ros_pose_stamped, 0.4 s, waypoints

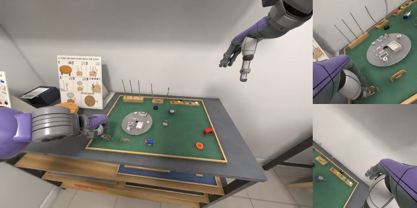R 521 -248 298, 0 0 -100, 100 0 0, 96, tips 15 -12 123, 21 106 124, 4 106 125, -13 107 122. L 452 218 39, 0 0 -100, -99 10 0, 0, tips 15 -42 124, 17 -54 125, 6 -44 67, -10 -40 59. Base. Head 0 39. Camera 186 0 426, 78 0 -63, 0 -100 0
right_pose: {position: {x: 0.5206, y: -0.2475, z: 0.2984}, orientation: {x: 0.707, y: 0.707, z: 0.000, w: 0.000}}
right_gripper: {position: 0.0960}
right_thumb: {thumb_x: 0.0149, thumb_y: -0.0120, thumb_z: 0.1231}
right_index: {index_x: 0.0211, index_y: 0.1056, index_z: 0.1242}
right_middle: {middle_x: 0.0039, middle_y: 0.1063, middle_z: 0.1253}
right_ring: {ring_x: -0.0126, ring_y: 0.1067, ring_z: 0.1216}
left_pose: {position: {x: 0.4519, y: 0.2176, z: 0.0393}, orientation: {x: -0.671, y: 0.742, z: -0.001, w: 0.002}}
left_gripper: {position: 0.0000}
left_thumb: {thumb_x: 0.0151, thumb_y: -0.0419, thumb_z: 0.1239}
left_index: {index_x: 0.0168, index_y: -0.0538, index_z: 0.1254}
left_middle: {middle_x: 0.0064, middle_y: -0.0437, middle_z: 0.0673}
left_ring: {ring_x: -0.0097, ring_y: -0.0405, ring_z: 0.0588}
base: {forward: 0.0000, left: 0.0000, turn_left: 0.000}
head: {pan: -0.001, tilt: 0.681}

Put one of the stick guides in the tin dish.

right_pose: {position: {x: 0.5205, y: -0.2475, z: 0.2985}, orientation: {x: 0.707, y: 0.707, z: 0.000, w: 0.000}}
left_pose: {position: {x: 0.4750, y: 0.1903, z: 0.0803}, orientation: {x: -0.675, y: 0.738, z: 0.000, w: 0.002}}
left_gripper: {position: 0.0004}
left_thumb: {thumb_x: 0.0160, thumb_y: -0.0523, thumb_z: 0.1197}
left_index: {index_x: 0.0182, index_y: -0.0431, index_z: 0.1211}
left_middle: {middle_x: 0.0064, middle_y: -0.0438, middle_z: 0.0632}
left_ring: {ring_x: -0.0097, ring_y: -0.0412, ring_z: 0.0572}
base: {forward: -0.0001, left: -0.0005, turn_left: 0.000}
head: {pan: 0.001, tilt: 0.681}
